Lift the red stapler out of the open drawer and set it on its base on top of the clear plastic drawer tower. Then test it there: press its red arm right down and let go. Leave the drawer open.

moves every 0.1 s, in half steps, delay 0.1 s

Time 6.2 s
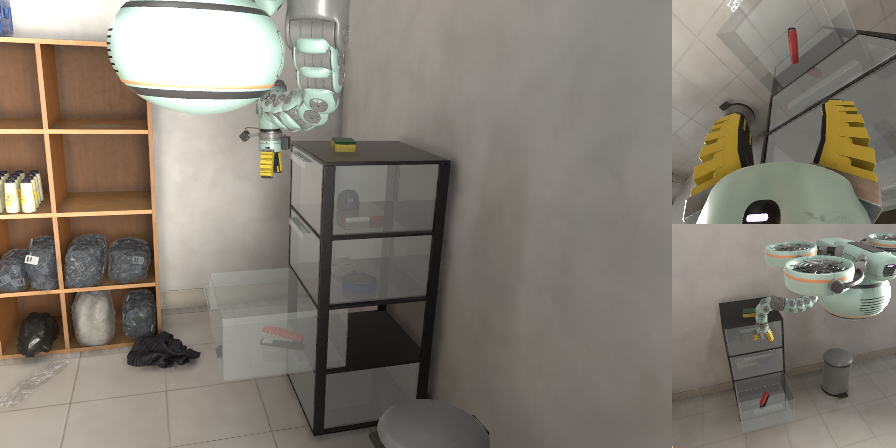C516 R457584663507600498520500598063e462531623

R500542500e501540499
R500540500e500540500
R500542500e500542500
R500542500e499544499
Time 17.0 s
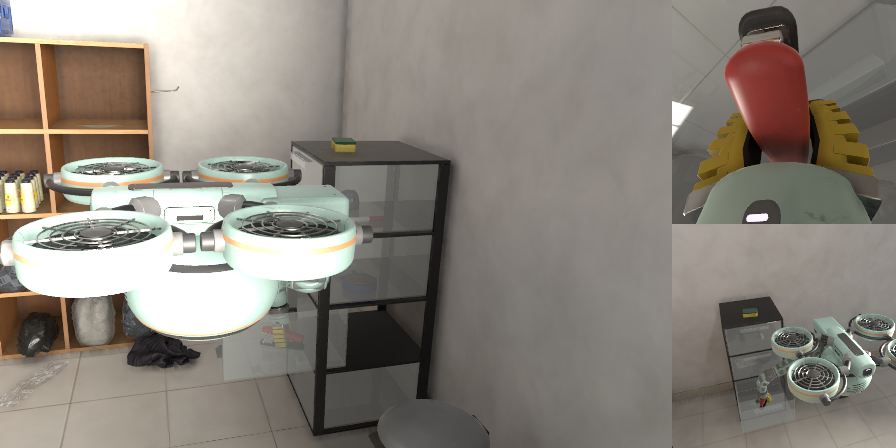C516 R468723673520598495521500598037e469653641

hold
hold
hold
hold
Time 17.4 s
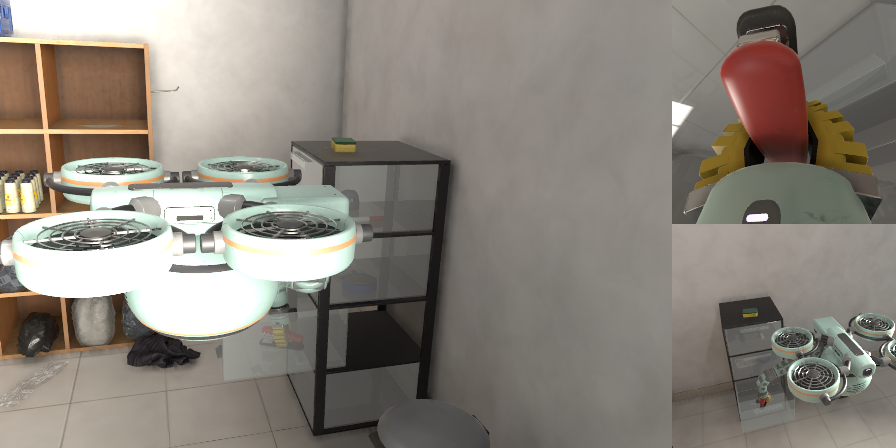C516 R468724673520598495521500598020e469653641

hold
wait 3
R500498503
hold
R500498503
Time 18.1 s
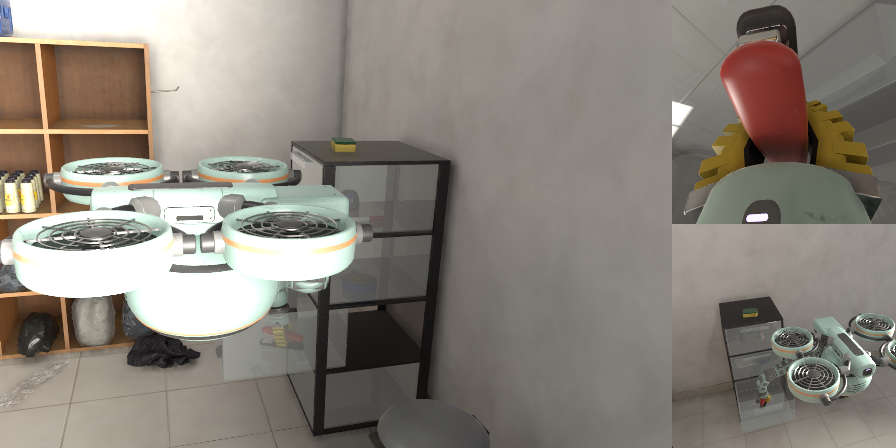C516 R468724673520598495521500598020e469653641

hold
hold
R493480502
R487460502
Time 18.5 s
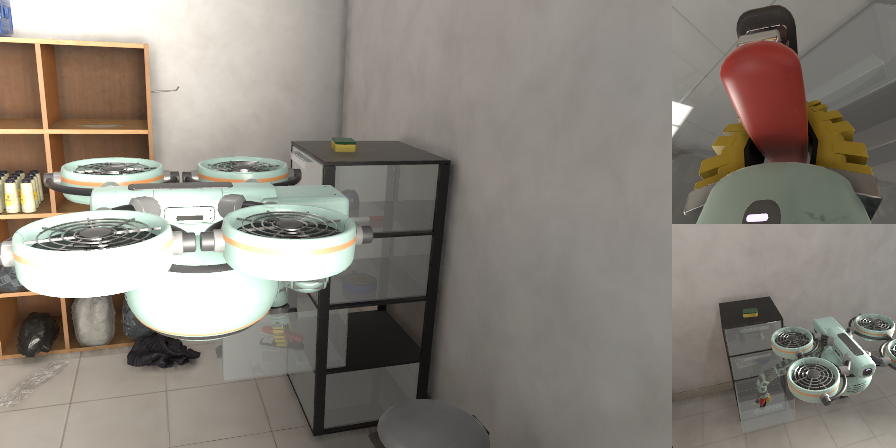C516 R468723673520598495521500598020e469653641

R479440502e506462500
R472436495499502501500e501460493
R450442477e485468483
R431454457e471478473
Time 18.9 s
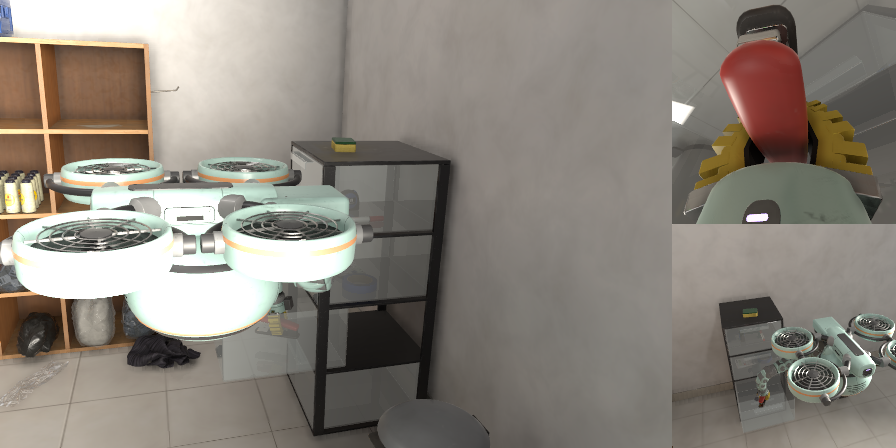C516 R464712673521598496522499598020e470646641

R424454450e462478470
R437446456499500501500
R463446478
R490456493
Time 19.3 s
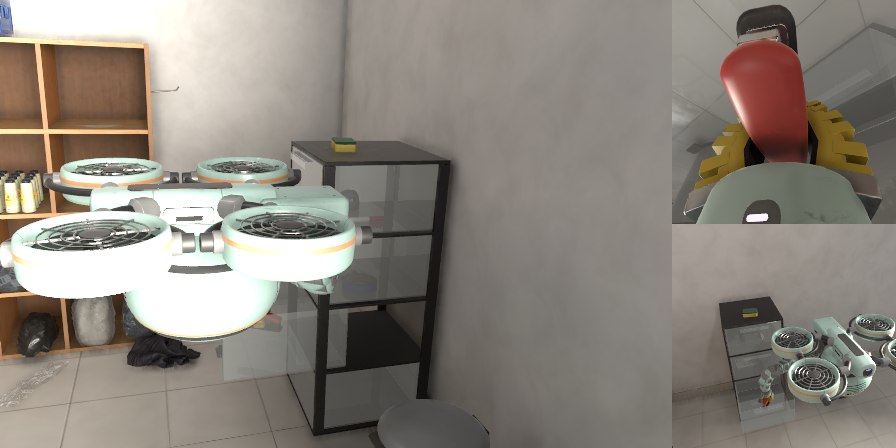C516 R451703664520598496522499598020e464642635

R503474503
hold
hold
hold
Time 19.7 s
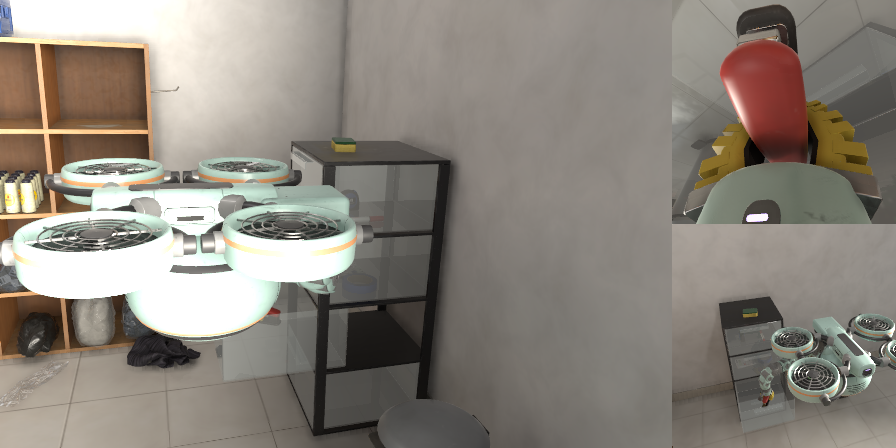C516 R451698664521598495522500598020e463639634

hold
hold
hold
R500500500
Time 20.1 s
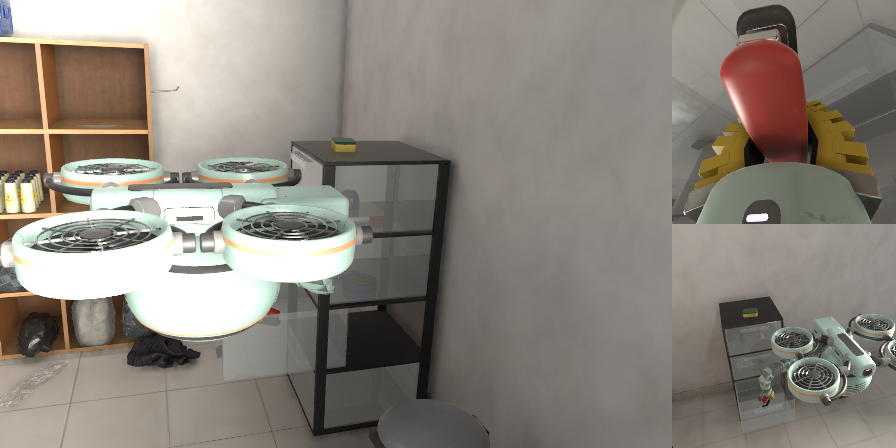C516 R450698664520598496522500598020e463639634

hold
hold
hold
R500498503
R500496503
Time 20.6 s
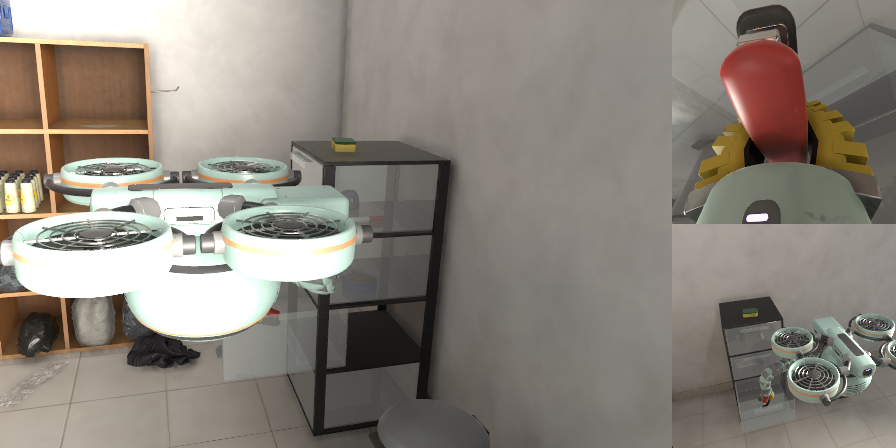C516 R450699663520598496522500598020e463639634

R499490501e499490501
R500482500e500482500
R500474500e500472500
R501468501e500466500
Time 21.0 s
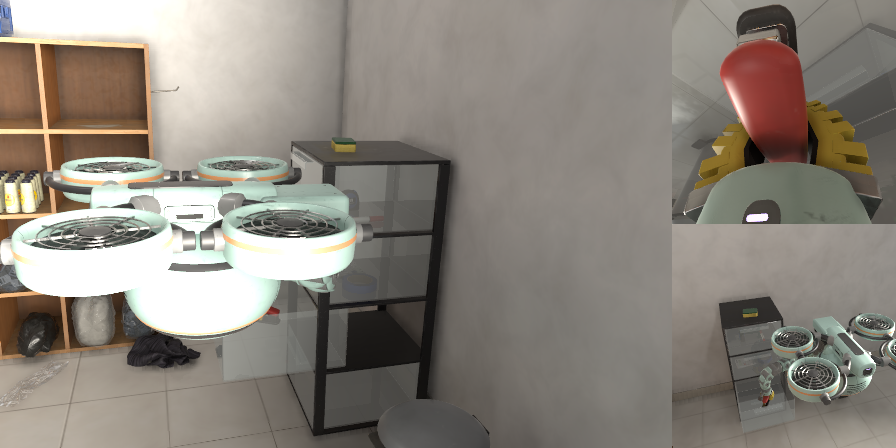C516 R450697664520598496522500598020e463637634

R501458501e500458500
R500450500e500450500
R500442500e500446500
R499436501e500442500
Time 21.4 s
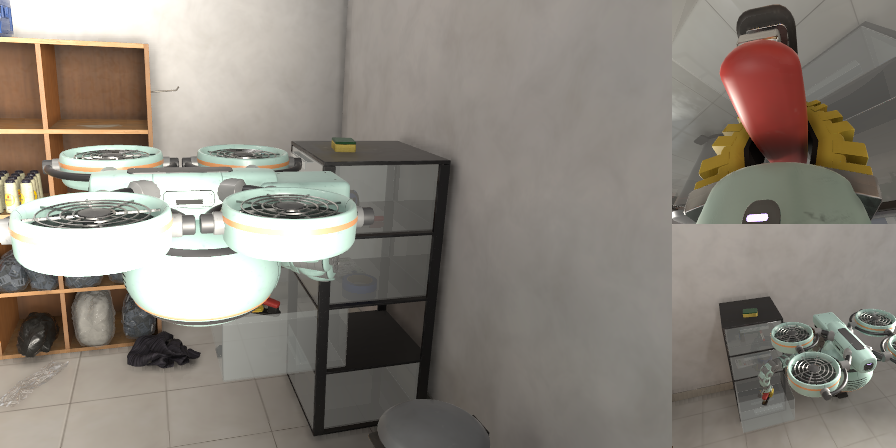C516 R450689664520598496522500598020e463629634

R499440501e500446500
R500450500e500452500
R500452500e500454500
R500454500e500454500
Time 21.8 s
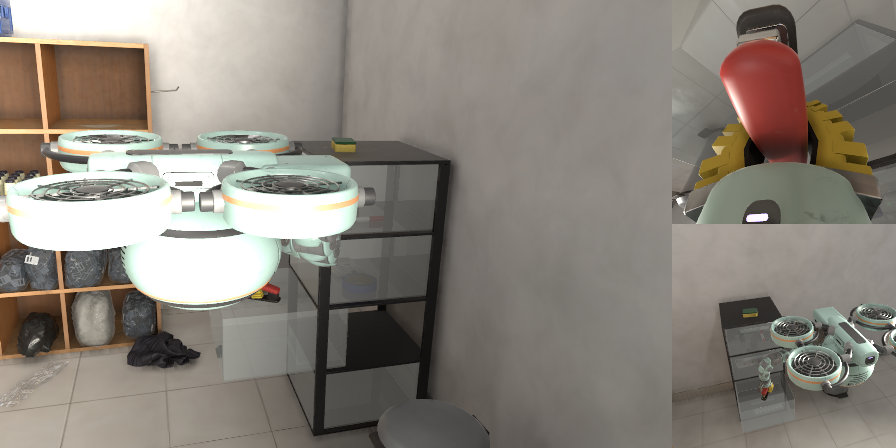C516 R450677664520598496522500598020e463619634

R500454503e499454501
R501454501e500452500
R500450500e500450500
R500448500e500450500
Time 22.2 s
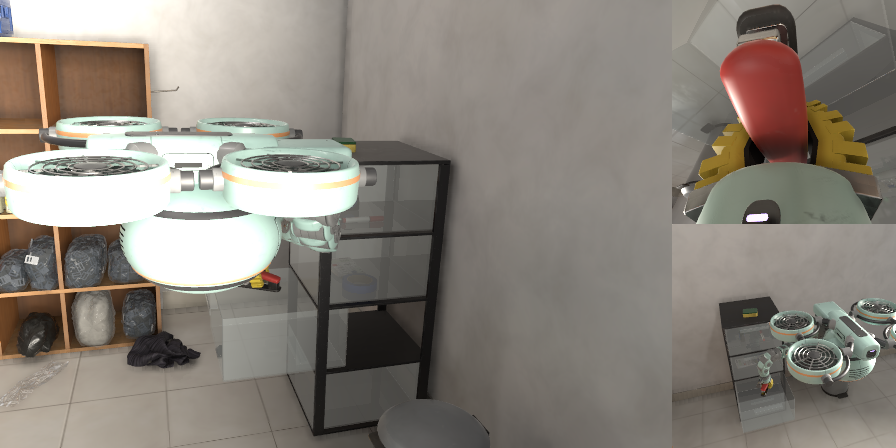C516 R450668664520598495522500598020e463609634

R500448500e500450500
R499452501e499452501
R499452501e499452501
R500452500e500452500
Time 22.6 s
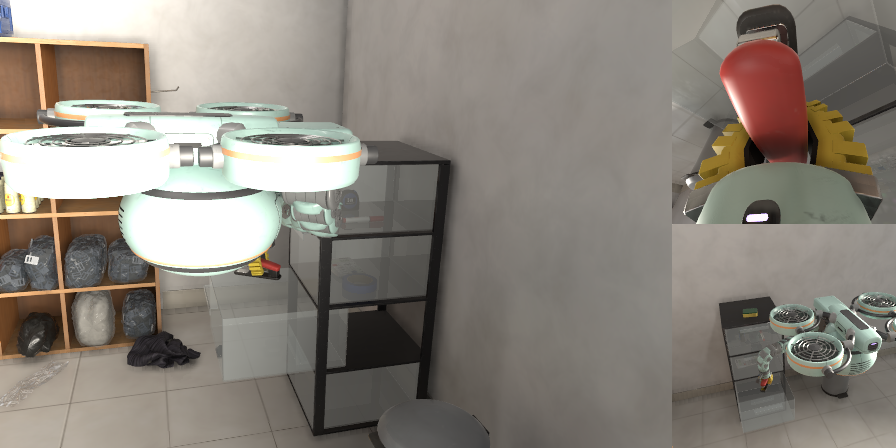C516 R450658664520598496522500598020e463599634

R500448500e500450500
R501450501e500452500
R501452501e500452500
R500454500e500452500
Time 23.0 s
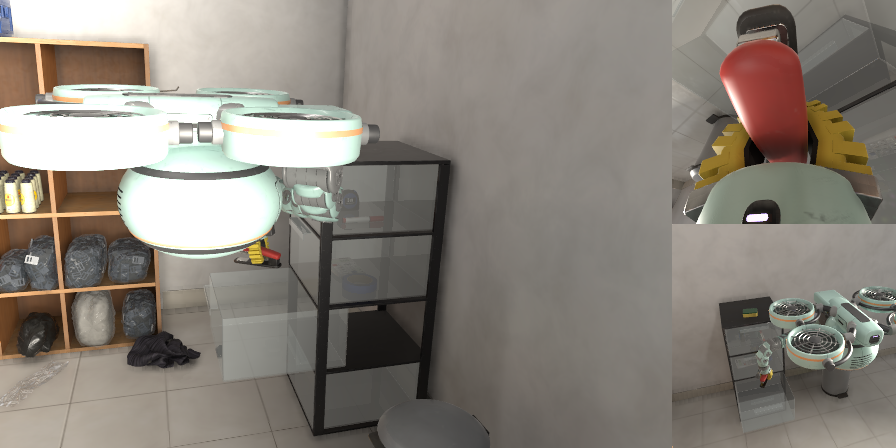C516 R450649664520598496522500598020e463590634

R500450500e500450500
R499448501e499450501
R499450501e500452500
R500456500e500456500
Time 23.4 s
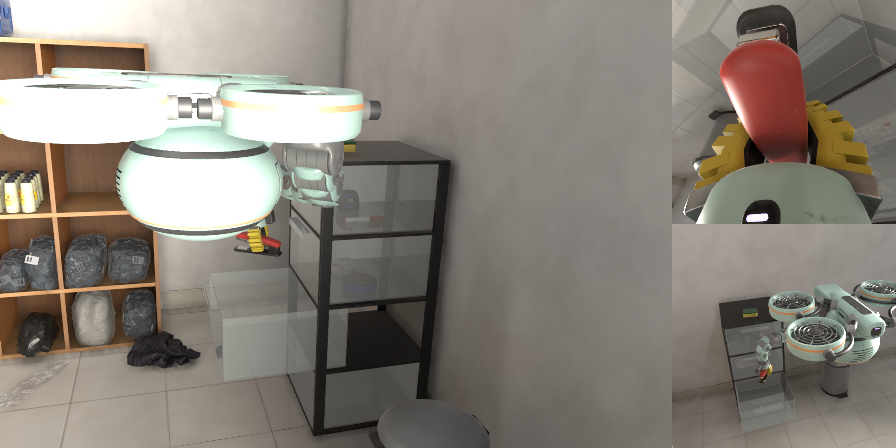C516 R450639664520598496522500598020e463580634

R500454500e500456500
R500456500e500456500
R499456501e500456500
R500458500e500460500
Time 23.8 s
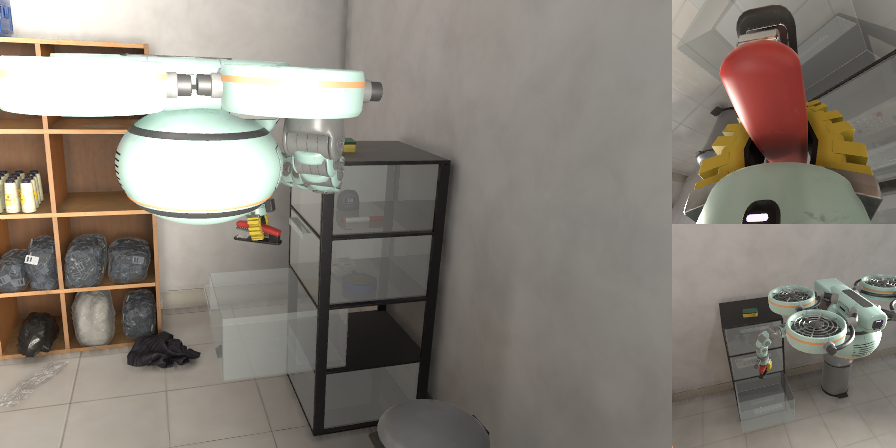C516 R450630664520598496522500598020e463571634

R500464500e500462500
R501472501e499466501
R500482500e499478499
R500490500e500490500
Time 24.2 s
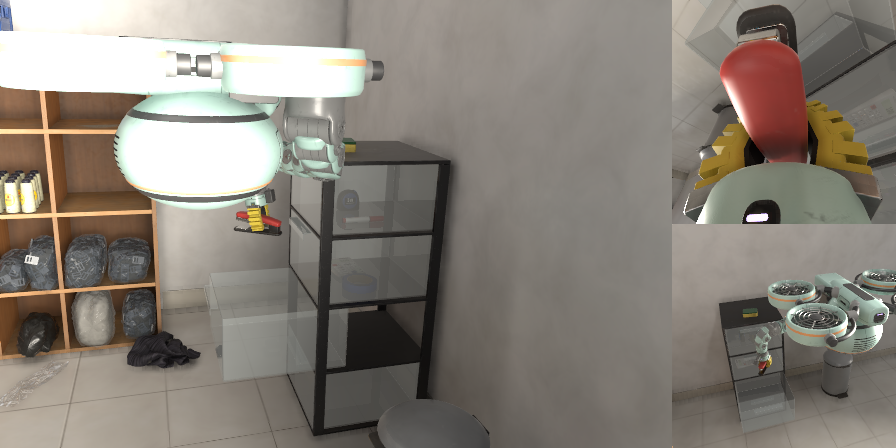C516 R450623664520598495522500598020e463564634

hold
hold
hold
hold
R499494501
